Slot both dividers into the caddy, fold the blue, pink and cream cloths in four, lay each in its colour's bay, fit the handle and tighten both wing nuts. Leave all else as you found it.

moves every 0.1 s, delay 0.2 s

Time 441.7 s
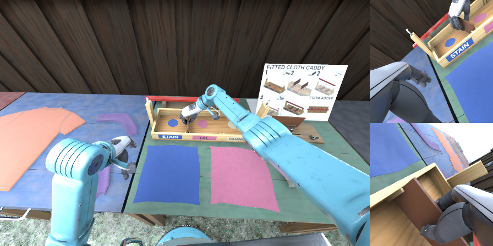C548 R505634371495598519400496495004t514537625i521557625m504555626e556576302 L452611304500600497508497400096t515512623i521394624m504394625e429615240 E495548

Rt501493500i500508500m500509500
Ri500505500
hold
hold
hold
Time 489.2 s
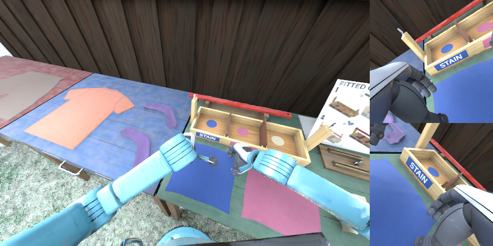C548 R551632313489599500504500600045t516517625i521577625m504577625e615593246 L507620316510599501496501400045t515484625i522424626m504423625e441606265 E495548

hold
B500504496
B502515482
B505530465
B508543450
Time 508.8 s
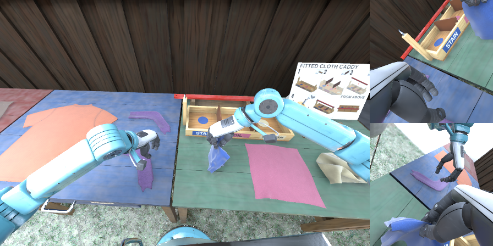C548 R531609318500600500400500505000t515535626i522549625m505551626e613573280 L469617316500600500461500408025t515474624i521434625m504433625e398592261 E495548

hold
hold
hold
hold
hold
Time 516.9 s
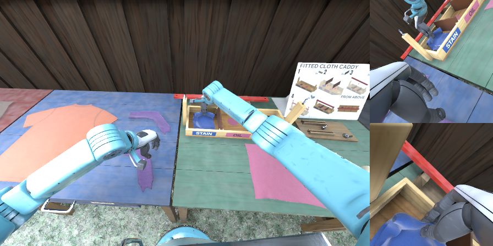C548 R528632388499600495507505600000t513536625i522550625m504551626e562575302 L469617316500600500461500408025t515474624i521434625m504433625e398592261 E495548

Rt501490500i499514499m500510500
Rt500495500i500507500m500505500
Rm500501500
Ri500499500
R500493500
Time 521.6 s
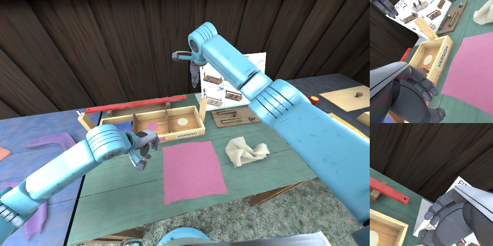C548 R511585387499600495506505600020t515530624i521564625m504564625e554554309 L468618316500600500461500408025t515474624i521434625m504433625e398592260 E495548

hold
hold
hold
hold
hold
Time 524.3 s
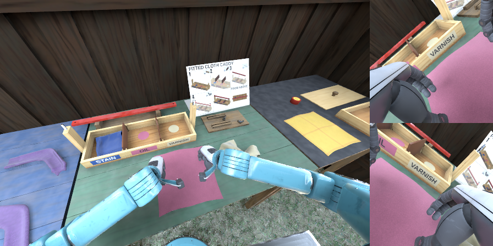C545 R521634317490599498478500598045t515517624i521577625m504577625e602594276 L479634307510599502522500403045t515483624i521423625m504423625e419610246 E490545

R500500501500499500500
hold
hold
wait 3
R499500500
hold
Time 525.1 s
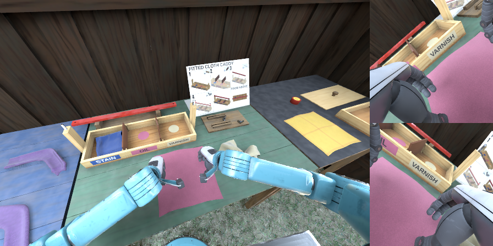C545 R521634317490599498477500597045t515517624i521577625m504577625e603594276 L479635307510599502522500403045t515483624i521423625m504423625e419610246 E490545

hold
hold
R500506500 L500505500
R500512499 L500512500
R500516499 L500516500
R500517500 L500517500e496500496
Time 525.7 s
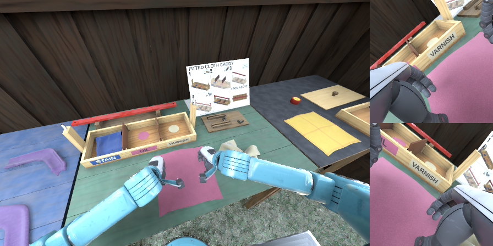C545 R521635317490599498477500597045t515517624i521577625m504577625e602594276 L479635307510599502522500403045t515483624i521423625m504423625e419610246 E490545

R500514500 L500514500
R500510500 L499510500
R500505500 L500506500
hold
L500503499
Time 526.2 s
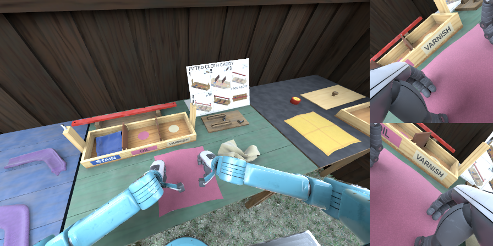C545 R521642317490599498477499597045t515517624i521577625m504576625e602596273 L479642308510599503522500403045t515483624i521423625m504424625e418611244 E490545

Rt500504500i500498500m500498500 Lt500497500i500503500m500501501
Rt500506500i500496500m500496501 Lt500495500i500505500m500504501
Ri500496500
Rt500504500i500496500m500496501 Lt500496500i500505500m500504500
Rt500504500i500496500m500496500 Lt500497500i500505500m500504500
Ri500496500m500496500 Lt500497500i500505500m500504500
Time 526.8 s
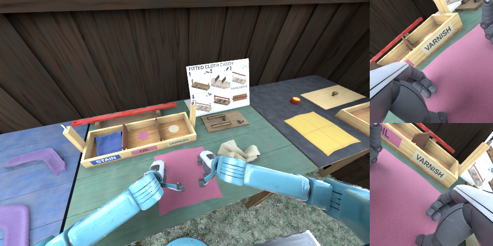C545 R521643317490599499477499597037t515521624i521574625m504574625e602596273 L479642308510599503522501403038t515480624i521428625m504426625e418611244 E490545

Rt500504500i500496500m500496500 Lt500497500i500505500
Rt500504500i500496500m500496501 Lt500497500i500505500m500503501
Rt500504500i500496500m500496501 Lt500497500i500505500m500503501
Rt500504500i500496500m500496501 Lt500496500i500505500m500503501
Rt500504500i500496500m500496500 Lt500496500i500505500m500504501
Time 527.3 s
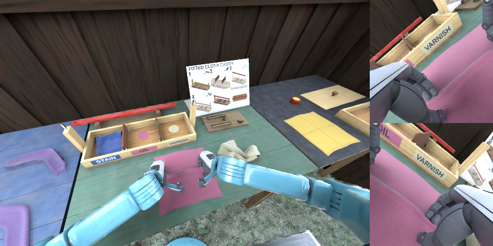C545 R521643317490599499477499597027t515526624i521568625m504568625e602596273 L479643308510599503522501403028t515476624i521435625m504431624e418611244 E490545

Rt500504500i500496500m500496500 Lt500496500i500505500m500504501
Rt500504500i500496500m500496501 Lt500496500i500506500m500504501
Rt500505500i500496500m500497501 Lt499496500i500506500m500504501
Rt500505500i500496500m500496501 Lt499496500i500506500m500504501
Rt500505500i500495500m500496501 Lt500496500i500506499m500504500
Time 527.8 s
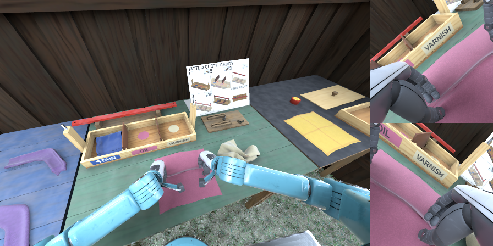C545 R521643317490599498477499597017t515530624i521562625m505562625e602596273 L479642308510599503522501403018t516472624i521442626m504437625e418611244 E490545

Rt500505500i500495500m499496501 Lt500496500i500506499m500504500
Rt500505500i500495500m499496501 Lt500495500i500505499m500504501
Rt500505500i500495500m500496501 Lt500495500i500504499
Rt500506500i500495500m500496501 Lt500494500m500504501
Rt500507499i500494499m500495500 Lt500493499m500504500
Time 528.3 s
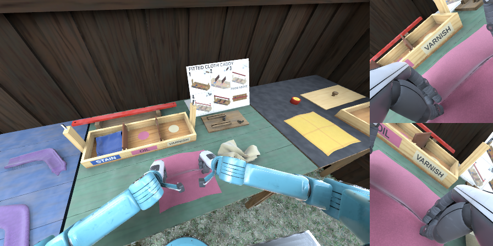C545 R521643317490599499477499597002t516537625i521555626m504554625e602596273 L479642308510599503522500403005t515467625i522450626m505444625e418611244 E490545

Rt500505499i500495499m500499500 Lt500498499m500505500
Rt500510497i500493498m500497499 Lt500496499i499501500m500501500
Rt501516495i499490496m500496498 Lt500490498i499503499m500501499
Rt501519493i498488495m500495497 Lt501485496i499507497m500502498
Lt502482494i499509496m500504498
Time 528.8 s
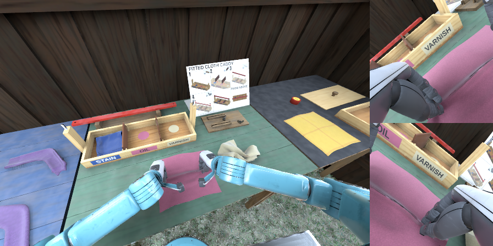C545 R520642317490599499477499597000t516538626i522553626m504551626e602596273 L479642308510599503522501403001t515466625i522451625m505449626e418611244 E490545

Lt501482494m500505498
hold
Ri500487495
hold
hold
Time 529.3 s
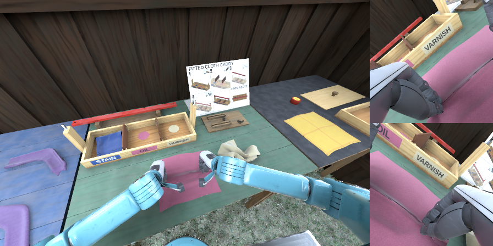C545 R520642317490599498477499597000t515539625i520554626m503551625e602596273 L479642308510599503522500403000t515465625i521455624m504448625e418611244 E490545

hold
hold
R501495501499500502500 L499494501500500498500
R500485503498500504500 L498484503500500496500
R498473508498500506500 L498473507501500494500m500504498
R497466512498500506500 L497466512502500494500
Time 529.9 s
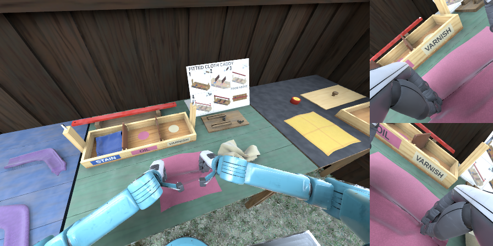C545 R520641317488599497477500597000t515539625i522553626m503551625e602596273 L479641308512599503522500402000t513462624i521457623m504449625e418610244 E490545

R495465521499500505500t502517494e498487519 L495465522501500495500
R493468531e492487524 L494468531501500497500
R492470538 L492471537t504485495
R491471539 L491472539
R491473538 L491473538e503481531
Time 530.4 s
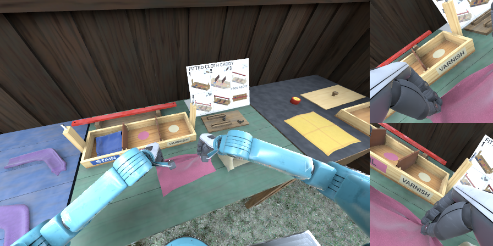C545 R517624328480598496477500597000t514540625i522553626m503551625e602590281 L477624319520598505522500403000t512461624i521457623m504449625e417607251 E490545

R492475536 L492475536e502481528
R494481528 L494480528
R495487519 L495486519
R497493509 L498493509
hold
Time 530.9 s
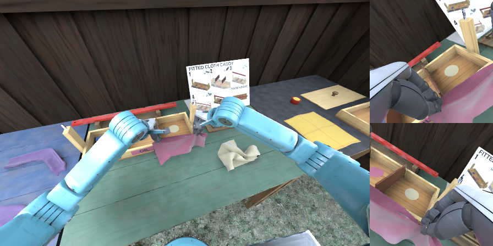C545 R514612346480598495477500597000t514540625i522553626m503551625e593585293 L473611336520598504522500402000t513461624i521457623m504449625e419598266 E490545

L500500500
hold
hold
hold
L500501500
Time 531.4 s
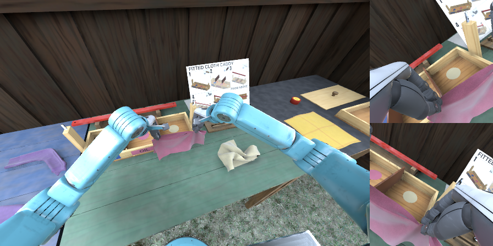C545 R513610347480598495477500597000t514540625i522553626m503551625e592584295 L472610338520598505522500402000t513461624i521457623m504449625e420597267 E490545

L499501500
hold
hold
hold
hold
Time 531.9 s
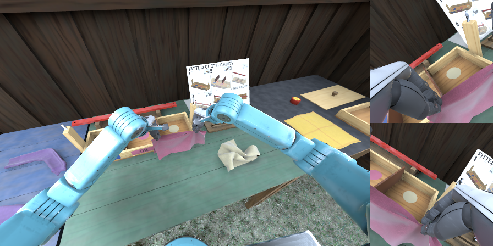C545 R513610347480598496477500597000t514540625i522553626m503551625e592584294 L472610338520598505522500403000t513461624i521457623m504449625e419597267 E490545

hold
hold
hold
hold
hold
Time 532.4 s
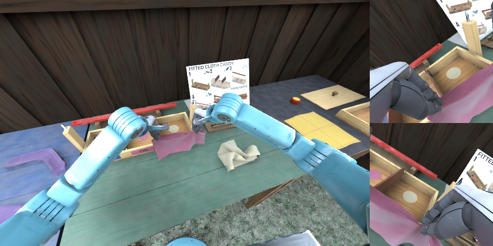C545 R513610347480598496477500597000t514540625i522553626m503551625e592584294 L472610338520598505522500403000t513461624i521457623m504449625e419597267 E490545

R500509500 L500509500
R501518498 L501518498
R503524489502500501500 L503524489502500500500
R505524480504501501500 L505525479504500501500
R507524469506500501500 L506524469506500502500
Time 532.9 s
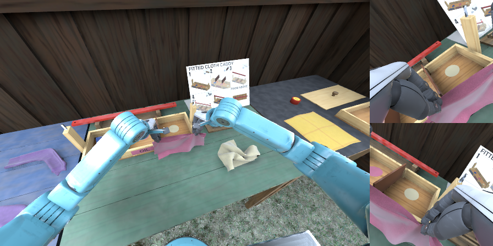C545 R513615346480598496477500597000t514540625i522553626m503551625e592585293 L472615337520598505522500403000t513461624i521457623m504449625e419598265 E490545

R509522464508500502500 L508522464507500502500
R509523463508500502500e523510468 L508523462508500502500e491515466
R508525464507500502500e520508469 L508524464508500501500
R508525465507500502500 L507525465507500501500
R508524467507500502500 L507525467507500502500
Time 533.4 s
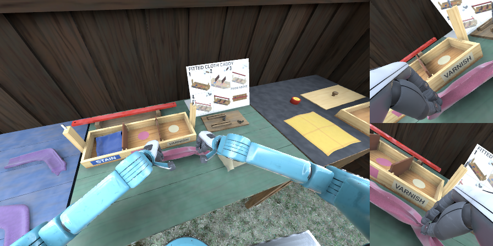C545 R517628330477597508478487597000t514540625i522553626m503551625e602592279 L476628320517597517522513403000t513461624i521457623m504449625e416607250 E490545

R508521469507500501500 L507522469507500502500
R507518472506500501500 L506519471506500501500
R506515477504500501500 L505514476504500501500e498503480
R504511483503500501500 L504510483503500501500
R502506491 L502506491
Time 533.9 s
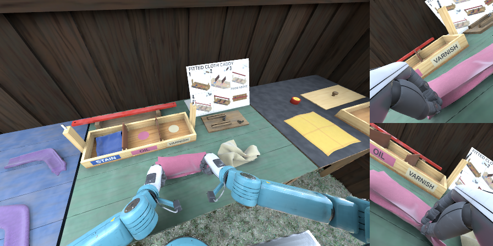C545 R521638315475595519479475595000t514540625i522553626m503551625e609596262 L479638306515595528522525406000t513461624i521457623m504449625e414612232 E490545

hold
hold
hold
Rt502514495i498490496m501496498 Lt504487496i499502500m501502499
Rt501503498i499500499m501504500 Lt503497498i501492502m500495500
Rt501491499i499510499m501512500 Lt503508500i501483503m500487501
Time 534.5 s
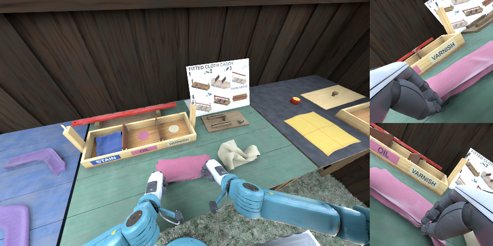C545 R522641311474594521479473594000t514540625i522553626m503551625e611596257 L480641301514594531521528406000t513461624i521457623m504449625e414613228 E490545

Rt501487500i500515501m500513500 Lt502513500i500482502m500486500
Rt501486500i500514499m500512500 Li499483501
Rt500493500i500507499m500506500 Li499491499
Ri500501499
hold
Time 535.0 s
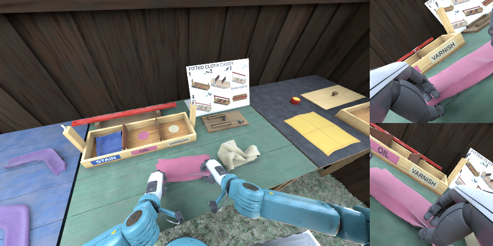C545 R522641311474594521479473594021t515529625i521566626m504565625e611596257 L480641301514594531521527406020t515471624i521437626m504435625e414613228 E490545

R500496501499500500500 L499496501498500500500
R499487504495500499500 L499488504495500499500
R502479508492499497500 L500480508493503499500t500506500i500494500m500494500
R507474512491497496500 L501476510491507499500t500512500i500489500m500488500
R518474515492493494500 L504479511492515501500t500513500i500487500m500487500
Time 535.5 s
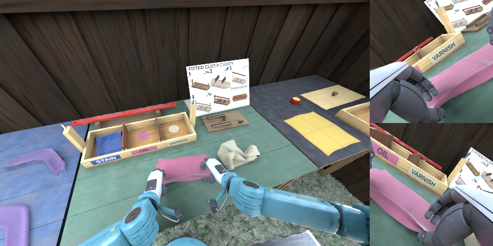C545 R522639311474595519479476595025t515527624i521567625m504567625e611596260 L480639302515595528522524405025t515473624i521433625m504433625e414612230 E490545

R532477519495488492500 L509489510495524504500
R543481523497485490500 L511497510498529506500e481482527
R547482524498484490500 L512500510500531505500e480480527
R546482524498484491500 L512501510500532505500e483479527
R543483522498485492500 L512501510500532505500e488478528
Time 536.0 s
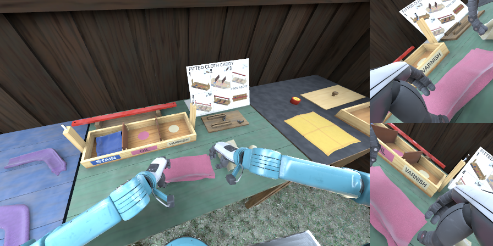C545 R535627320485599505462490592025t515527624i521567625m504567625e620578269 L483631306516598512489514402052t515487624i521419625m504419625e409607243 E490545

R536487518498488493500 L512500510500531505500
R525491512499492495500 L512500510499531505500
R514495507500495497500 L513501510499532505500
R506498503 L513500510500532505500
L512500509500531505500
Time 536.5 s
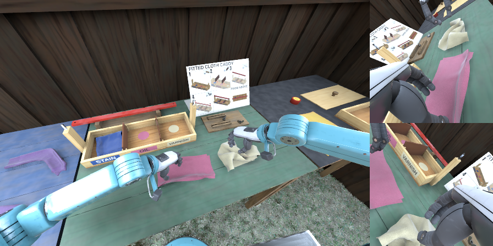C545 R556619330499600500440499580025t515527624i521567625m504567625e629559268 L489631311510599504436509424053t515487624i521419625m504419625e404595259 E490545

L512500508500529505500
L510501507499525504500
L508500505499518503500
L504500503500511502500
hold
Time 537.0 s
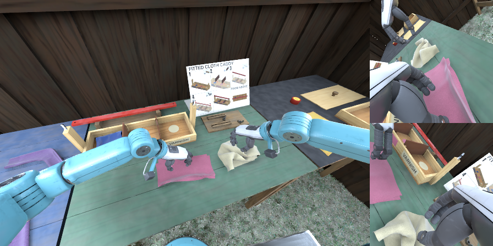C545 R557618331500600501439499579025t515527624i521567625m504567625e629558267 L495632315502600500405502468053t515487624i521419625m504419625e409584273 E490545

L500500500
hold
hold
L502508502500502500500t500497500i500501500
L505515504500504500500t500493500i500504500m500502500
L507520505500505500500t500498500i500501500m500501500
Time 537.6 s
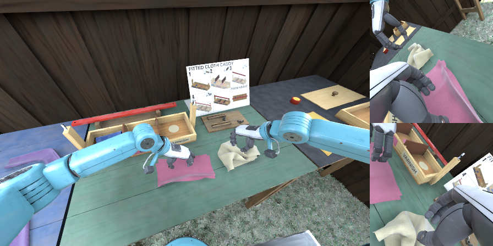C545 R557618330500600501439499579025t515527624i521567625m504567625e629558267 L497632316500600500403500478053t515487624i521419625m504419625e412583276 E490545

L507522505500505500500t500494500i500504500m500502500
L505519504t500502500i500500501
L502513502500501500500
L500507500i500499500
hold
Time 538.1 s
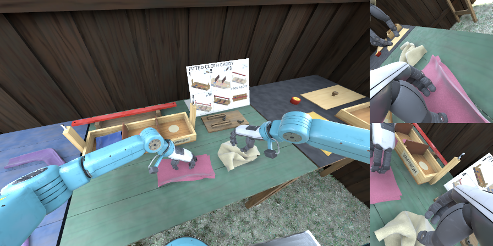C545 R557618330500600500439500579025t515527624i521567625m504567625e629558267 L499641319500600500401500485045t515481624i521422625m504421625e418586276 E490545

L499502500
Lt500498500i500503500m500502500
Lt500495500i500505500m500504500
Lm500504500
Lt500496500i500505500m500504500
Lt500496500i500505500m500504500
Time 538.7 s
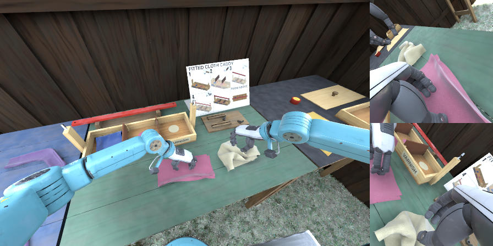C545 R557618331500600501439499579025t515527624i521567625m504567625e629558267 L500642319500600500401500485043t515482624i521424625m504424625e418587276 E490545

Lm500504500
Lt500496500i500505500m500504500
Lt500496500i500505500m500504500
Lt500496500i500505500m500504500
Lt500496500i500505500m500504500
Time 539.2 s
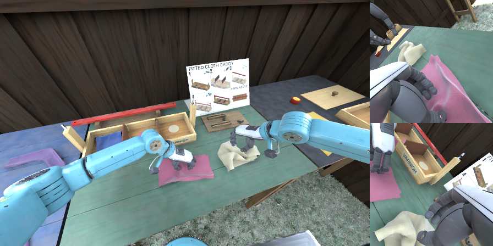C545 R557618330500600501439499579025t515527624i521567625m504567625e629558267 L500642319500600500401500485033t515478624i521430625m504430625e418587276 E490545

Lt500496500i500505500m500504500
Lt500495500i500506500m500504500
Lt500495500i500506500m500504500
Lt500495500i500506500m500504501
Lt500495500i500506500m500504501
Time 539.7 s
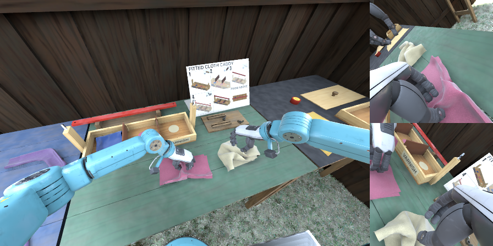C545 R557618331500600501439499579025t515527624i521567625m504567625e629558267 L500642319500600500401500485023t515473624i521436626m504435625e418587276 E490545

Lt500495500i500507500m500505500
Lt500495500i500507500m500506500
Lt500494500i500508499m500506500
Lt500494500i500509499m500506500
Lt500493499i500508498m500506499
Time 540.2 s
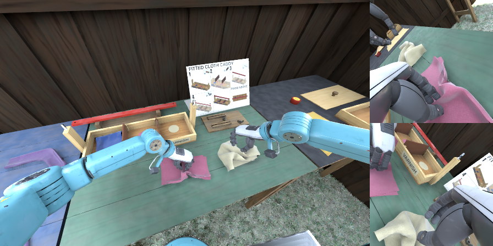C545 R557618331500600501439499579025t515527624i521567625m504567625e629558267 L500642319500600500401500485008t515467625i521444627m504443626e418587276 E490545

Lt500492499m500506499
Lt500497499i500503499m500506499
Lm500506499
Lt501490497i499506498m500503498
L499503500500500500500t501484496i499509497m500503498
Lt501480494i499511496m500504497
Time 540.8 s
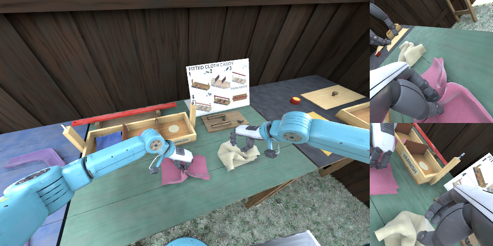C545 R557618331500600501439499579025t515527624i521567625m504567625e629558267 L500642319500600500401500485001t515466626i521450626m504450626e418587276 E490545

hold
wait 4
L499495499
L499486499
L500474500
L500465500
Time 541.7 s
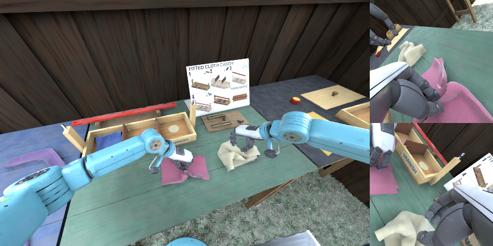C545 R557618331500600501439499579025t515527624i521567625m504567625e629558267 L500642319500600500401500485000t515465626i522450626m503449626e418586276 E490545

L500461500
L500460501e494480510
L500460500
L500463500
L500471500
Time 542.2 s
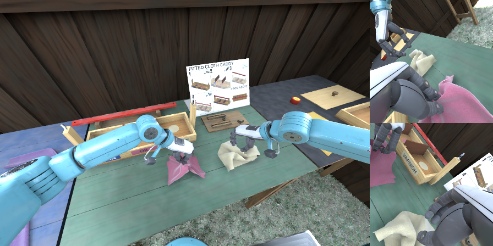C545 R557618330500600501439499579025t515527624i521567625m504567625e629558267 L500624319500600500401500485000t515464626i523450625m503449626e415579280 E490545

L500480500
L500490500
L500497500
hold
hold
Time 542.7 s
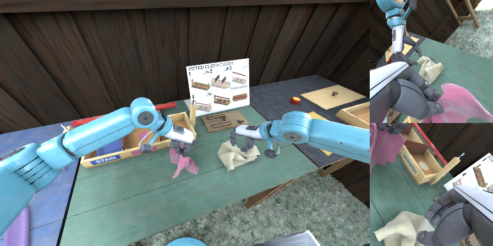C545 R557618330500600501439499579025t515527624i521567625m504567625e629558267 L499610319500600500401500485000t515464626i523450625m503449626e414573283 E490545

hold
hold
hold
hold
hold
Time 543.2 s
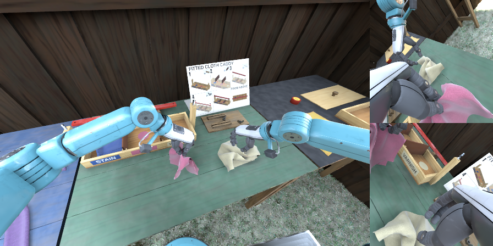C545 R557618330500600501439499579025t515527624i521567625m504567625e629558267 L499610319500600500401500485000t515464626i523450625m503449626e414573283 E490545

hold
hold
hold
hold
hold
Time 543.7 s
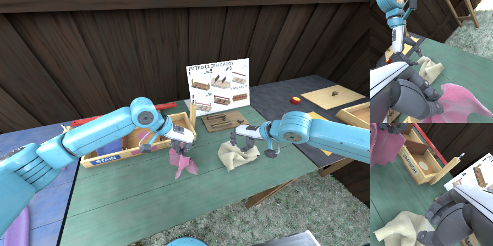C545 R557618330500600501439499579025t515527624i521567625m504567625e629558267 L499610319500600500401500485000t515464626i523450625m503449626e414573283 E490545

hold
hold
hold
L495500500500494500500
L489500500500487500500
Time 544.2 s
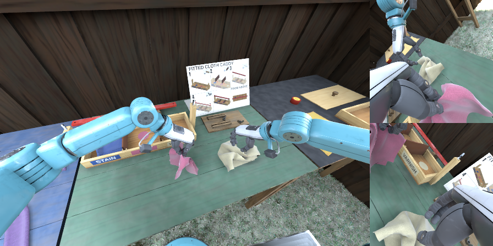C545 R557618330500600501439499579025t515527624i521567625m504567625e629558267 L499610319500600500401500485000t515464626i523450625m503449626e414573283 E490545

L482501500500479500500
L476501501500472500500
L473501501500468500500
L472501501500467500500
L472502500500467500500
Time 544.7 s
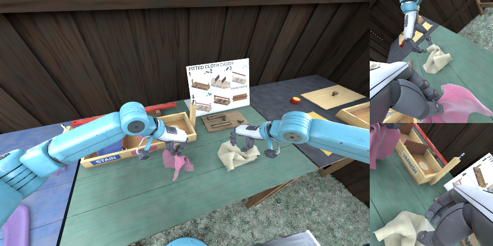C545 R557618330500600500439499579025t515527624i521567625m504567625e629558267 L492611319500600500410500457000t515464626i523450625m503449626e406574278 E490545

L472501501500466500500
L472501501500466500500
L472502500499466500500
L472502500499466501500
L472501501500466501500e500504497
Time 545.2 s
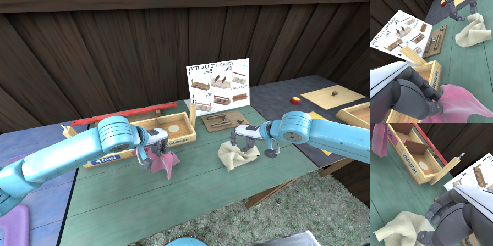C545 R557618330500600500439499579025t515527624i521567625m504567625e629558267 L477611319501600500451501413000t515464626i523450625m503449626e399578270 E490545

L472502502500466501500
L472503505499468501500
L473507515499473500500
L476512526498480500500
L480516534497489500500
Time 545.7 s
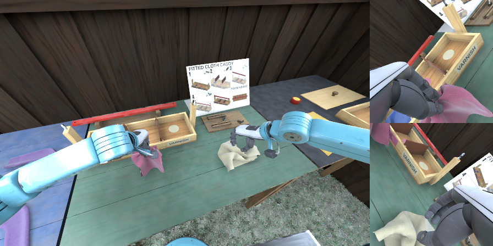C545 R557618330500600501439499579025t515527624i521567625m504567625e629558267 L462612321500600500511500401000t515464626i523450625m503449626e398581268 E490545

L485516539497496500500
L488513540e507494510
L488511539499500500500e508492511
L489507539
L489505538
